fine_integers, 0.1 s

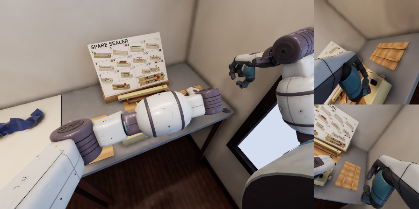R 471 -558 1081, 0 -1 -100, 97 -25 1, 10, tips 24 37 133, 26 80 136, 9 55 92. L 540 -372 922, 23 16 -96, -89 44 -14, 0, tips 24 -46 133, 27 -68 135, 9 -54 86. Base. Head -24 48. Camera 153 -32 1497, 61 -27 -75, -41 -91 0
47120,-55771,108050,24758,19177,-27,1013,2429,3691,13338,2596,8016,13579,893,5473,9235,54026,-37210,92215,-15344,24151,199,0,2366,-4582,13308,2739,-6802,13536,859,-5422,8615,0,0,0,-4188,8455

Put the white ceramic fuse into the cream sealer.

47140,-55759,108034,24758,19178,-27,1009,2425,3700,13337,2594,8019,13573,894,5475,9249,54020,-37206,91915,-15335,24174,258,56,2415,-4757,13204,2747,-6573,13435,853,-5431,8677,6,8,-1,-4186,8455
